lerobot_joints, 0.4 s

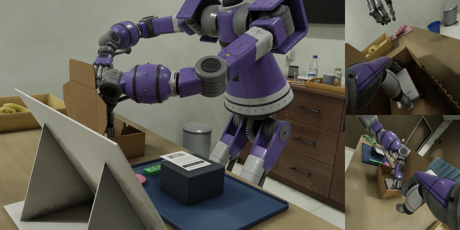R joints 57 83 -49 113 111 -35 -42, 446 -262 167, 15 19 -97, 60 77 24, 30, tips 15 25 124, 21 69 125, 4 69 126, -12 70 122. L joints 80 6 -66 55 83 -63 -56, 534 -82 35, 0 1 -100, 1 100 1, 91, tips 15 5 125, 21 -101 125, 4 -101 126, -12 -100 122. Torso joints 459. Base. Camera 1024 987 417, -57 -79 -25, -82 57 4
{"right_j1.pos": 57.2, "right_j2.pos": 83.0, "right_j3.pos": -48.6, "right_j4.pos": 113.1, "right_j5.pos": 111.4, "right_j6.pos": -35.3, "right_j7.pos": -42.4, "right_grip.pos": 31, "right_thumb_x.pos": 14.7, "right_thumb_y.pos": 24.7, "right_thumb_z.pos": 124.3, "right_index_x.pos": 21.0, "right_index_y.pos": 69.4, "right_index_z.pos": 125.5, "right_middle_x.pos": 4.2, "right_middle_y.pos": 69.2, "right_middle_z.pos": 125.6, "right_ring_x.pos": -12.3, "right_ring_y.pos": 69.6, "right_ring_z.pos": 121.6, "left_j1.pos": 80.3, "left_j2.pos": 6.3, "left_j3.pos": -66.2, "left_j4.pos": 55.2, "left_j5.pos": 82.7, "left_j6.pos": -62.8, "left_j7.pos": -55.5, "left_grip.pos": 95, "left_thumb_x.pos": 14.7, "left_thumb_y.pos": 5.2, "left_thumb_z.pos": 124.7, "left_index_x.pos": 21.1, "left_index_y.pos": -100.8, "left_index_z.pos": 125.4, "left_middle_x.pos": 4.3, "left_middle_y.pos": -100.6, "left_middle_z.pos": 126.0, "left_ring_x.pos": -12.4, "left_ring_y.pos": -100.0, "left_ring_z.pos": 121.9, "t1.pos": 459.2, "forward.pos": 0.0, "left.pos": 0.0, "turn_left.pos": 0.0}

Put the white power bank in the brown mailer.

{"right_j1.pos": 57.2, "right_j2.pos": 83.0, "right_j3.pos": -48.6, "right_j4.pos": 113.0, "right_j5.pos": 111.5, "right_j6.pos": -35.4, "right_j7.pos": -42.6, "right_grip.pos": 31, "right_thumb_x.pos": 14.8, "right_thumb_y.pos": 24.5, "right_thumb_z.pos": 124.3, "right_index_x.pos": 21.0, "right_index_y.pos": 69.4, "right_index_z.pos": 125.5, "right_middle_x.pos": 4.2, "right_middle_y.pos": 69.3, "right_middle_z.pos": 125.6, "right_ring_x.pos": -13.0, "right_ring_y.pos": 70.2, "right_ring_z.pos": 121.5, "left_j1.pos": 79.7, "left_j2.pos": 5.9, "left_j3.pos": -66.2, "left_j4.pos": 54.1, "left_j5.pos": 82.4, "left_j6.pos": -62.1, "left_j7.pos": -56.5, "left_grip.pos": 99, "left_thumb_x.pos": 14.5, "left_thumb_y.pos": 7.4, "left_thumb_z.pos": 124.4, "left_index_x.pos": 21.2, "left_index_y.pos": -102.3, "left_index_z.pos": 125.4, "left_middle_x.pos": 4.4, "left_middle_y.pos": -103.0, "left_middle_z.pos": 126.1, "left_ring_x.pos": -12.4, "left_ring_y.pos": -101.6, "left_ring_z.pos": 122.0, "t1.pos": 459.2, "forward.pos": 0.0, "left.pos": 0.0, "turn_left.pos": 0.0}
